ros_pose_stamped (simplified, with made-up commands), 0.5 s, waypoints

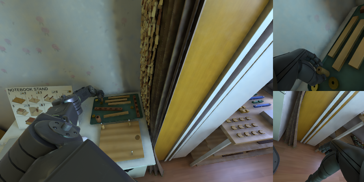R 222 -259 630, -9 -3 -100, 95 29 -10, 81, tips 13 -10 103, 18 89 104, 3 90 105, -11 90 102, -24 88 86. L 448 656 790, 0 0 -100, -92 -40 0, 20, tips 13 -23 104, 20 -55 105, 6 -55 105, -9 -34 55, -18 -33 50. Base. Head 35 45. Camera 118 49 1492, 58 41 -70, 58 -81 0
right_pose: {position: {x: 0.2224, y: -0.2594, z: 0.6301}, orientation: {x: -0.593, y: -0.804, z: 0.040, w: 0.028}}
right_gripper: {position: 0.0806}
right_thumb: {thumb_x: 0.0125, thumb_y: -0.0104, thumb_z: 0.1033}
right_index: {index_x: 0.0177, index_y: 0.0890, index_z: 0.1043}
right_middle: {middle_x: 0.0033, middle_y: 0.0896, middle_z: 0.1053}
right_ring: {ring_x: -0.0105, ring_y: 0.0899, ring_z: 0.1022}
right_little: {little_x: -0.0236, little_y: 0.0879, little_z: 0.0857}
left_pose: {position: {x: 0.4484, y: 0.6558, z: 0.7902}, orientation: {x: 0.835, y: -0.550, z: 0.000, w: 0.001}}
left_gripper: {position: 0.0195}
left_thumb: {thumb_x: 0.0130, thumb_y: -0.0229, thumb_z: 0.1043}
left_index: {index_x: 0.0204, index_y: -0.0554, index_z: 0.1052}
left_middle: {middle_x: 0.0056, middle_y: -0.0546, middle_z: 0.1055}
left_ring: {ring_x: -0.0087, ring_y: -0.0339, ring_z: 0.0551}
left_little: {little_x: -0.0180, little_y: -0.0325, little_z: 0.0500}
base: {forward: 0.0000, left: 0.0000, turn_left: 0.000}
head: {pan: 0.619, tilt: 0.779}

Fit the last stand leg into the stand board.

right_pose: {position: {x: 0.2224, y: -0.2593, z: 0.6301}, orientation: {x: -0.593, y: -0.804, z: 0.039, w: 0.028}}
left_pose: {position: {x: 0.4484, y: 0.6558, z: 0.7902}, orientation: {x: 0.836, y: -0.549, z: -0.002, w: 0.002}}
left_gripper: {position: 0.0000}
left_thumb: {thumb_x: 0.0130, thumb_y: -0.0274, thumb_z: 0.1035}
left_index: {index_x: 0.0200, index_y: -0.0492, index_z: 0.1053}
left_middle: {middle_x: 0.0056, middle_y: -0.0468, middle_z: 0.1055}
left_ring: {ring_x: -0.0088, ring_y: -0.0340, ring_z: 0.0544}
left_little: {little_x: -0.0173, little_y: -0.0325, little_z: 0.0494}
base: {forward: 0.0003, left: 0.0001, turn_left: 0.000}
head: {pan: 0.617, tilt: 0.779}
